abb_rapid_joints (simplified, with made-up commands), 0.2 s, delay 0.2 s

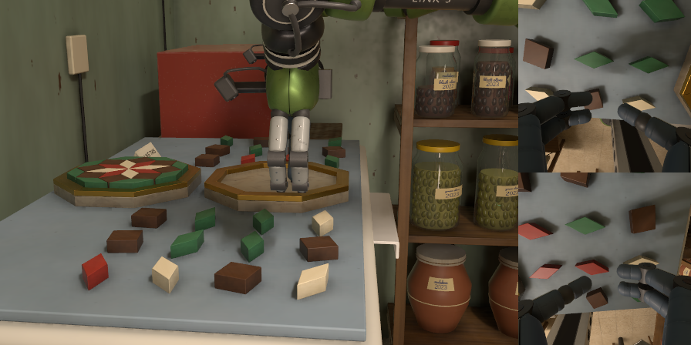R joints 18 9 82 39 -102 76, 496 -288 86, 0 0 -100, -1 -100 0, 28, tips 0 -23 129, 12 22 131, -12 22 131. L joints 13 -3 95 39 -100 81, 437 235 85, 0 0 -100, 0 -100 0, 28, tips 0 23 129, 12 -22 131, -12 -22 131. Torso joints 816. Base. Camera 373 928 273, 14 -96 -24, -99 -14 -2
T_ROB_R: MoveAbsJ [18.4,8.5,82.4,38.6,-102.0,76.3], v10, fine, tool0;
T_ROB_R: g_MoveTo 27.9;
T_ROB_R: Set_thumb [0.0,-23.1,129.1];
T_ROB_R: Set_index [11.5,21.9,130.6];
T_ROB_R: Set_middle [-11.5,21.9,130.6];
T_ROB_L: MoveAbsJ [13.5,-2.6,95.1,39.4,-100.4,80.9], v10, fine, tool0;
T_ROB_L: g_MoveTo 28.2;
T_ROB_L: Set_thumb [0.0,23.4,129.5];
T_ROB_L: Set_index [11.5,-21.9,130.6];
T_ROB_L: Set_middle [-11.5,-21.9,130.6];
Set_torso [815.8];
Set_base [0.0,0.0,0.0];

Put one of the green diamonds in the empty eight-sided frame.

T_ROB_R: MoveAbsJ [19.8,12.9,73.5,40.0,-89.1,85.2], v200, fine, tool0;
T_ROB_R: g_MoveTo 23.7;
T_ROB_R: Set_thumb [0.0,-20.7,128.6];
T_ROB_R: Set_index [11.5,19.9,130.6];
T_ROB_R: Set_middle [-11.5,19.9,130.5];
T_ROB_L: g_MoveTo 28.3;
T_ROB_L: Set_thumb [0.0,23.6,130.2];
T_ROB_L: Set_index [11.5,-21.6,130.5];
T_ROB_L: Set_middle [-11.5,-21.6,130.5];
Set_base [0.2,0.0,0.0];
